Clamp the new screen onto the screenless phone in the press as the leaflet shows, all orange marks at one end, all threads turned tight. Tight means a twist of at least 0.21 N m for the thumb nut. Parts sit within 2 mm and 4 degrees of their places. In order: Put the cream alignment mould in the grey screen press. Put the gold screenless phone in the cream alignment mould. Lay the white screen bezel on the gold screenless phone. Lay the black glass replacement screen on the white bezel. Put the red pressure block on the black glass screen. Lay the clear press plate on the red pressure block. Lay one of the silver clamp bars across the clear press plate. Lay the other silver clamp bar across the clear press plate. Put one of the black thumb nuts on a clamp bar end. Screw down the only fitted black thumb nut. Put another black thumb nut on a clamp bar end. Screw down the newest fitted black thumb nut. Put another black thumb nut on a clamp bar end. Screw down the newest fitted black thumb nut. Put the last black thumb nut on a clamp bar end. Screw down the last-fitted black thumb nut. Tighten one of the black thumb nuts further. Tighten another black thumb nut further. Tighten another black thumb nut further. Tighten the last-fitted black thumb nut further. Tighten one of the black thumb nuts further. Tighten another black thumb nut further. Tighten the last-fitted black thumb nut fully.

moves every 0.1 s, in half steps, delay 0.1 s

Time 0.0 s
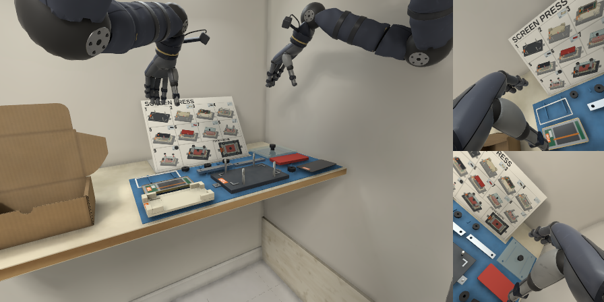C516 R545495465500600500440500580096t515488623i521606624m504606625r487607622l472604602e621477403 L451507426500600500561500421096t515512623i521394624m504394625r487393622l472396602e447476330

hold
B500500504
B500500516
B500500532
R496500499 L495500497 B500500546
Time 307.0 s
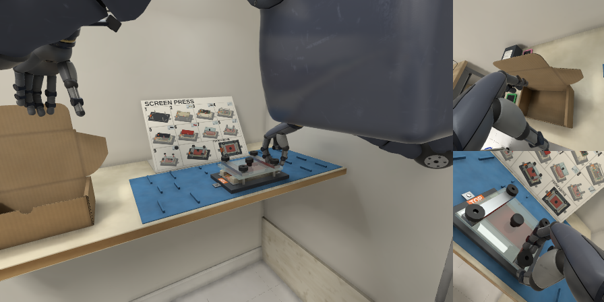C516 R534556426500600500438500578036t514521624i524572625m506572625r490541565l478540559e619536381 L410507370500600500590500456096t515512623i521394624m504394625r487393622l472396602e415498291

Rt501503500i500497500m500497500l501499501
Rt501511500i500489500m500489500
Ri500489500
R500500500t500502500i500499500m500499500
Rt502516495i499494497m500494496r500500498l500501498
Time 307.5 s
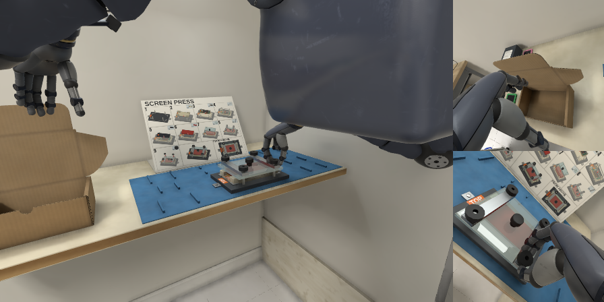C516 R534556426500600500438500578024t515526625i524565626m506565626r490540566l479539560e619536381 L410507370500600500590500456096t515512623i521394624m504394625r487393622l472396602e415498291

Rt504531487i498487495m499487493r500500497l500500497
Rt505538482i497482493m499483491l501500497
Rt504536483m499483492r500500497l501501497
Rt504536483i497480493m499481491r500500497l501501498
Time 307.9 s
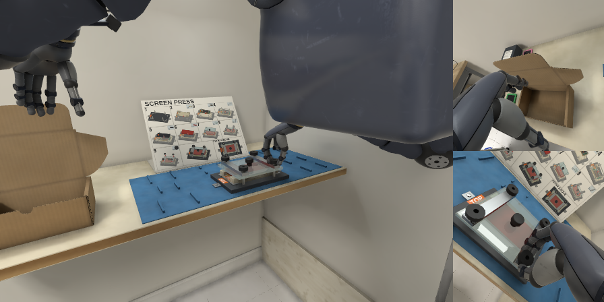C516 R534556426500600500438500578020t516530623i524565625m506565624r490540563l479539557e620537381 L410507370500600500590500456096t515512623i521394624m504394625r487393622l472396602e415498291

Rl500500498
Rm500481492r500500497l500500498
R501500503500506500500
R501500503500534500500t503537482r500501497l500501498
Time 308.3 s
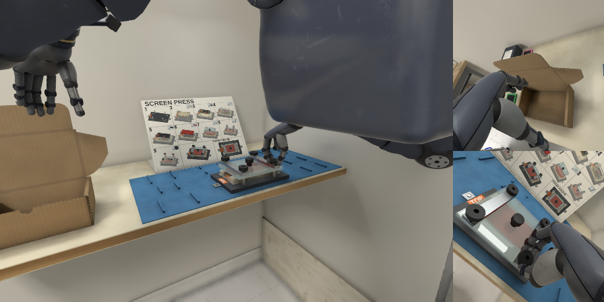C516 R534556426500600500438500579020t516529624i524565625m504564624r490540560l479540554e619537381 L410507370500600500590500456096t515512623i521394624m504394625r487393622l472396602e415498291

R500500500500560500500
R500500500500546500500
R502500501500518500500t508535484i496483494m500483492r500501499l500501499
hold
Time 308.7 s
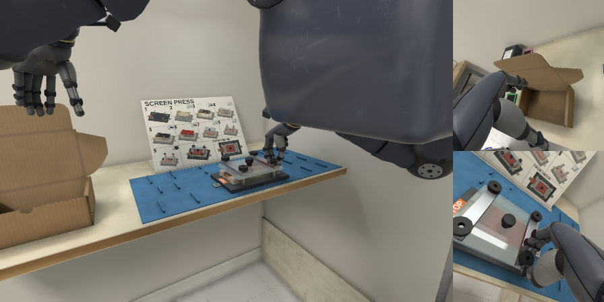C516 R533556426500600500464500593018t510530623i525563625m505564625r490541557l478541552e611541375 L410507370500600500590500457096t515512623i521394624m504394625r487393622l472396602e415498291

Rt511533486i496485495m501484493r500501499l500501499
Rt508525491i497489496m501488495
R503498502t502509498i499496499m500496499
Rt499499500i500501500m499500500r500499501l500499501
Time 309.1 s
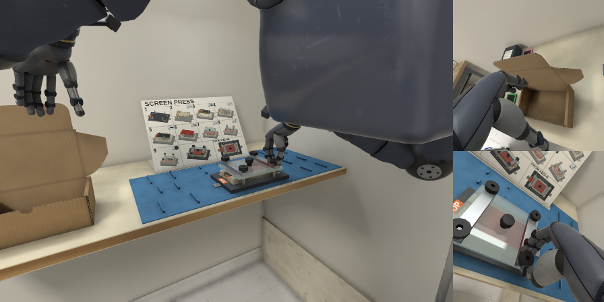C516 R534556426499600500465500593019t510530623i525564625m506565625r490542556l478542551e611541375 L410507370500600500590500457096t515512623i521394624m504394625r487393622l472396602e415498291

Rt500498500i500502500m499501500
Rt500498500i500503500m499503500
Rt500497500i500503500m499504500
Rt502493500i499506500m501505500r500500502l501499502
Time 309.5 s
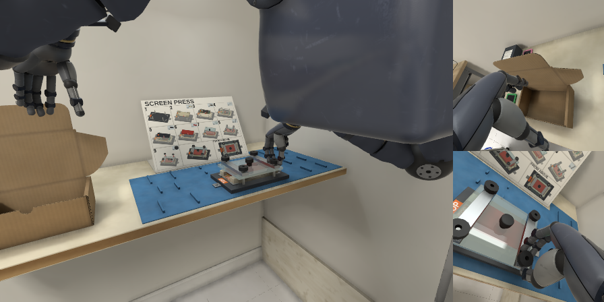C516 R534556426500600500465500594025t510527624i526567625m504567625r490541557l478541552e611541376 L410507370500600500590500456096t515512623i521394624m504394625r487393622l472396602e415498291

Rt504495500i498506500r500501504l501498503
R500500500500498500500t504497501i498503500m502502500r500500505l501499505
R500500500500482500500i499500500m501501500e522488517
R500500500500464500500t502500500l500500503
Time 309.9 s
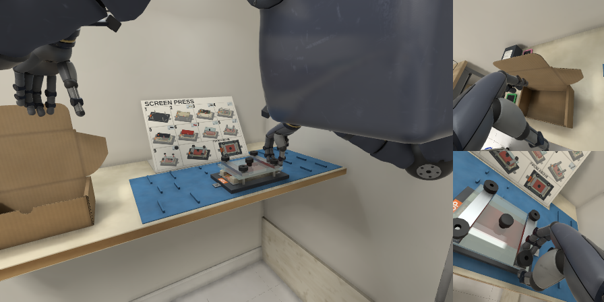C516 R534556426500600500463500593036t513521624i524573625m506571625r490541562l479539556e613540377 L410507370500600500590500456096t515512623i521394624m504394625r487393622l472396602e415498291

R500502500500460500500t501501500r500500502
R500502500500464500500l500500502
R500500500500478500500r500500502
Rr500500502
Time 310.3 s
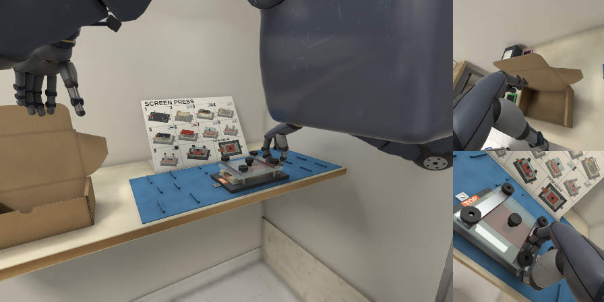C516 R534556426500600500439500579035t515522624i524572625m506571625r490541564l478539559e620536382 L410507370500600500590500456096t515512623i521394624m504394625r487393622l472396602e415498291

hold
hold
Rt500504500i500497500m500496500
Rt500511500i500489500m500489500
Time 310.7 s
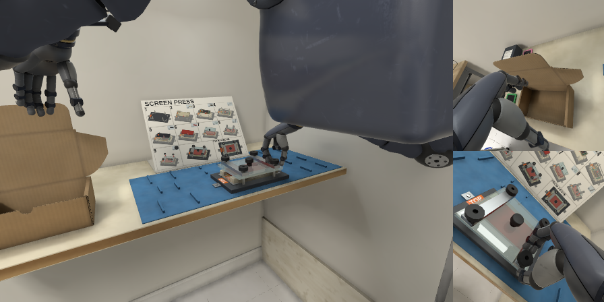C516 R534556426500600500438500579033t515523624i524571625m506571625r490541566l478539559e620536382 L410507370500600500590500456096t515512623i521394624m504394625r487393622l472396602e415498291

Rt500506500i500494500m500495500
Rt501510498i499496499m500497499r500500499l500500499
Rt503525491i498491496m500491495r500500497l500500498
Rt505538483i498483494m499484492l501500497
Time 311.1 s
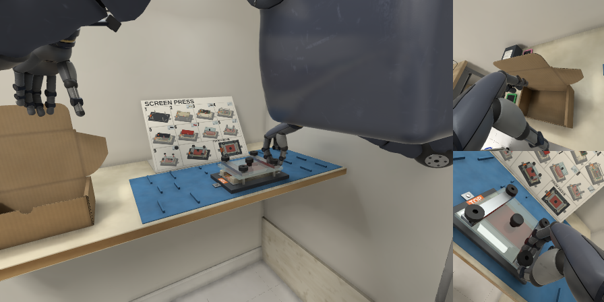C516 R534556426500600500438500579022t515528624i523566625m506565625r490541565l478539558e620536382 L410507370500600500590500456096t515512623i521394624m504394625r487393622l472396602e415498291

Rt505538482i498482494m499483492r500500497
Rt505538481i497480493m499481491r500500497l501501498
Rl501500498
Rt504537482r500500497l500500498
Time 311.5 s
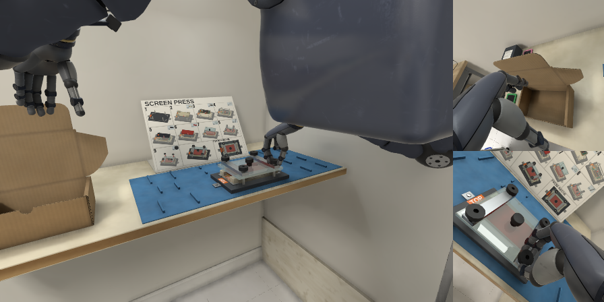C516 R534556426500600500438500579020t516530624i523566625m504564624r491541561l479540555e620536381 L410507370500600500590500456096t515512623i521394624m504394625r487393622l472396602e415498291

Rl500500498
R501500503500506500500r499500497l500500498
R501500503500534500500
R499498502500560500500t503538482m501482492r500501498l500501498
R501498503500546500500
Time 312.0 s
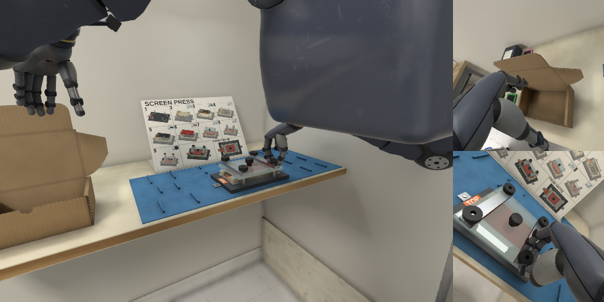C516 R534556426500600500452500588019t513530624i524566625m504564624r490540558l479540553e613540377 L410507370500600500590500457096t515512623i521394624m504394625r487393622l472396602e415498291

R502498504501518498500t508537482
Rt511535484i497483494r499501499l500501499
R505498503500502500500t511534485m501483493
Rt508526490i498488496m501487495r500501499
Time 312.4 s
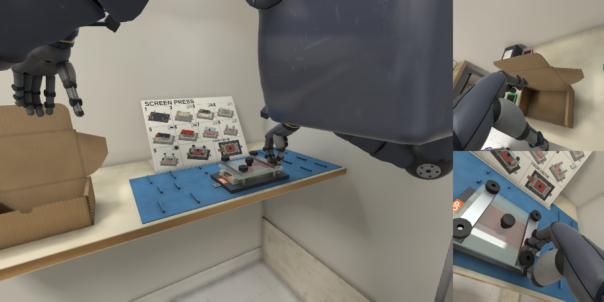C516 R533556426500600500465500593019t509531623i524564625m505564625r490542557l478541551e611541376 L410507370500600500590500457096t515512623i521394624m504394625r487393622l472396602e415498291

Rt502509498i499496499m500495499r501500500
Rt499499500i499501500m499500500r501499501l500499501
R503498502t499498500i499502500m499502500
R503498502t500498500i499503500m499503500
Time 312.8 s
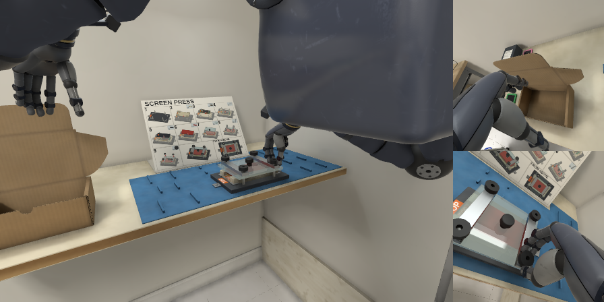C516 R534556426500600500465500594023t509528624i525566625m505566625r491541557l478541551e611541376 L410507370500600500590500457096t515512623i521394624m504394625r487393622l472396602e415498291

Rt500497500i500503500m499504500
Rt503493500i500507500m501505500r500499502l501499503
Rt505494500i500506500r499501504
R500500500500496500500t505497500i499502500r499500505
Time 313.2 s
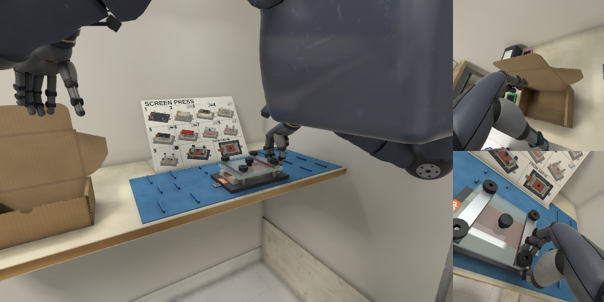C516 R534556426500600500465500594033t511523624i524572625m505570625r491540558l478540553e611541376 L410507370500600500590500456096t515512623i521394624m504394625r487393622l472396602e415498291

R500500500500480500500i499499500m501501500l500500502
R500502500500464500500
R500502500500460500500r500500502l500500502
R500500500500464500500r500500502
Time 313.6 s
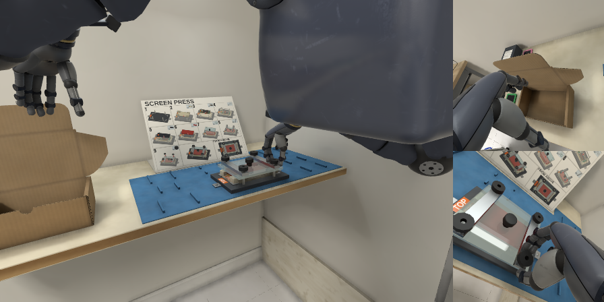C516 R534556426500600500449500586036t514521624i523572625m506572625r490541563l478540556e617538380 L410507370500600500590500456096t515512623i521394624m504394625r487393622l472396602e415498291

R500500500499478502500r500500502l500500502
Rr500500502
Rl500500502
hold
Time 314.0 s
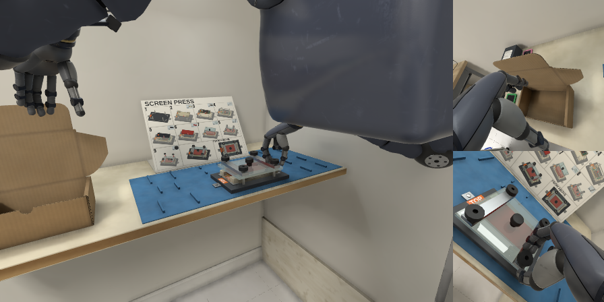C516 R534556426500600500438500578036t514521624i523572625m506572625r490541565l478540558e620536381 L410507370500600500590500456096t515512623i521394624m504394625r487393622l472396602e415498291

Rt501503500i500497500m500496500l501499501
Rt501511500i500490500m500489500
Ri500490500m500489500
Rt500503500i500499500m500499500
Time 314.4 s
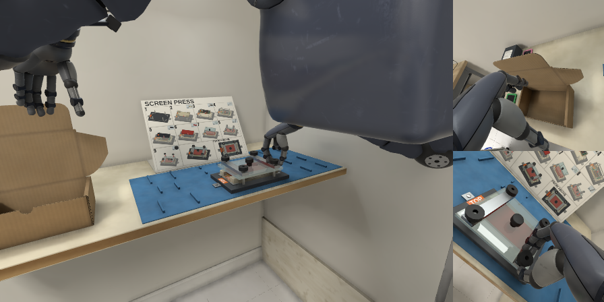C516 R534556426500600500438500578024t515527625i524566625m506565626r490541566l479539559e620536381 L410507370500600500590500456096t515512623i521394624m504394625r487393622l472396602e415498291

Rt501517494i499495497m500494496r500500498l500501498
Rt503532487i498487495m499487493r500500497l501500497
Rt505537482i498482493m499482491l501500497
Rt504535484i498483494r500500497l501500497
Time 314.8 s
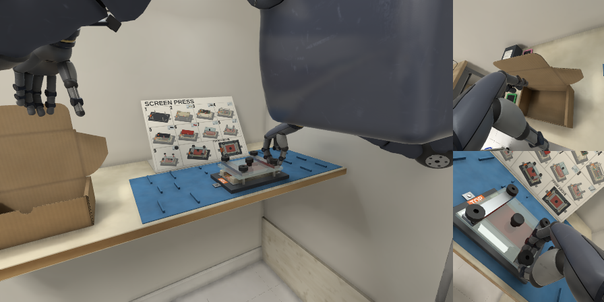C516 R534556426500600500438500578021t516530623i524566624m506565624r490541563l479539557e620536381 L410507370500600500590500456096t515512623i521394624m504394625r487393622l472396602e415498291

Rt504536483i497481494m499480491r500500497
Rl500500498
Rr500500497l500500498
R501498503501506498500
